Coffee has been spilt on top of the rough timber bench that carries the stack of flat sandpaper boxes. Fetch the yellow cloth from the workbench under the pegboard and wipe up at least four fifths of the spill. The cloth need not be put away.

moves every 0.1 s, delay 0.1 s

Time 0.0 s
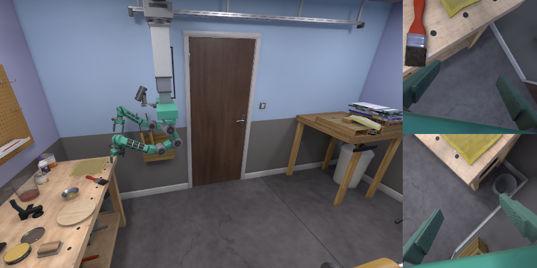C523 R263692701486592462405499533104e352682736 L306713592467591526554495584104e400699616

hold
L494501502499499500500
L485504506497497500500
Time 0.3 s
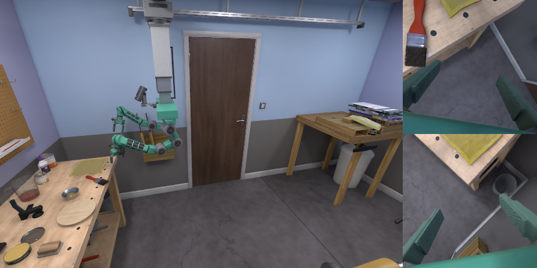C523 R263692701486592462405499533104e352682736 L305713593467591525553496585104e400699616

L472507511495493501500
L462509515493490502500
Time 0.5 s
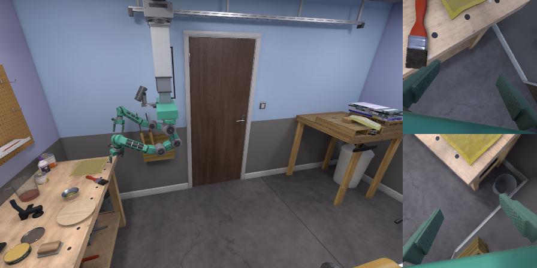C523 R263692701486592462405499533104e352682736 L301714594466592521550499587104e398701617

L455511517493488503500
L451512519494487504500
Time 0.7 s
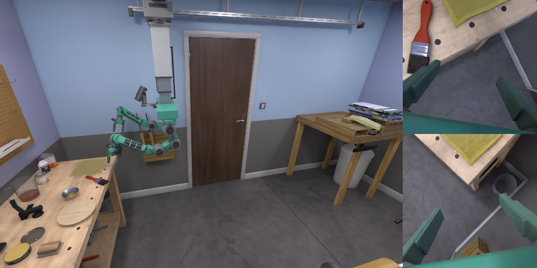C523 R263692701486592462405499533104e352682736 L292716598463592514543504590104e394702618

L449512520495486505500
L448511521496485506500
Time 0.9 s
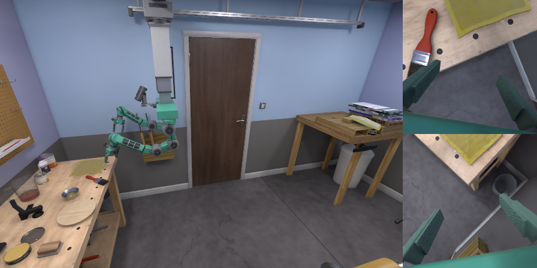C523 R263692701486592462405499533104e352682736 L282719602460591507534508594104e389703619

L448511520498485508500
L448512520499485509500
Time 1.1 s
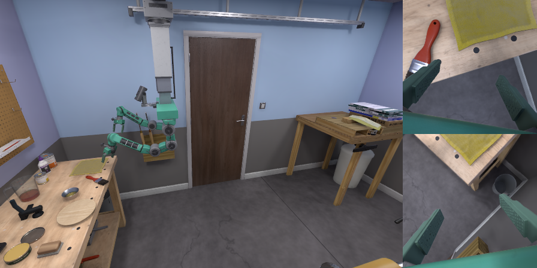C523 R263691701486592462405499533104e352682736 L272721606456590501524511597104e385703621

L449512521500485509500
L449511522501485509500
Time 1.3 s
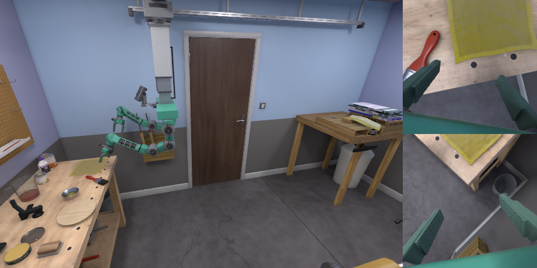C523 R263692701486592462405499533104e352682736 L262723610451587496513512598104e380703623

L448510522502485510500
L448511521503485510500
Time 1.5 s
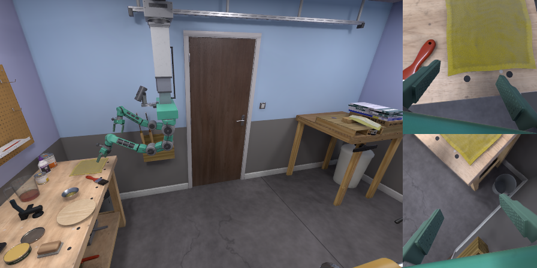C523 R263692701486592462405499533104e352682736 L251726614446584492502511599104e375702625

L450510520504485510500
L455509519505486511500
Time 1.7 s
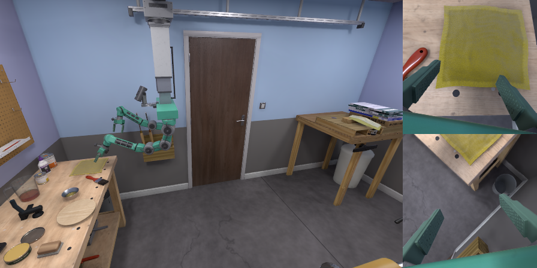C523 R263692701486592462405499533104e352682736 L241728618442581488491509599104e369700627

L464506515505488511500
L474506511505490509500
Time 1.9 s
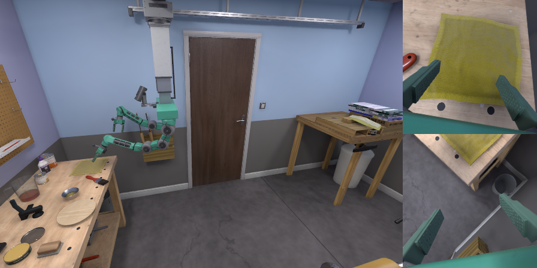C523 R263692701486592462405499533104e352682736 L232729622437576485481503598104e366699629

L484503505503494506500
L493501502501497503500
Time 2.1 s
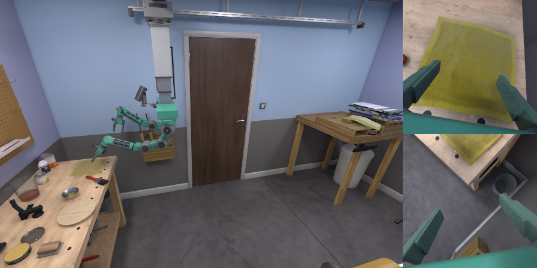C523 R263691701486592462405499533104e352682736 L229730623435574484477500597104e364698630

hold
hold
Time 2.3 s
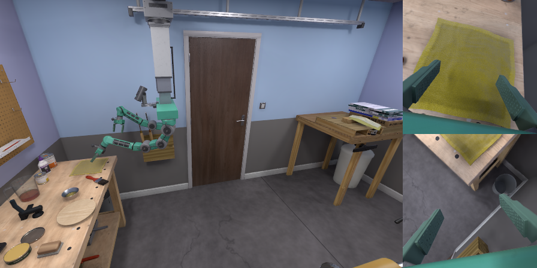C523 R263692701486592462405499532104e352682736 L229730623434574484476500597104e364698630

hold
hold
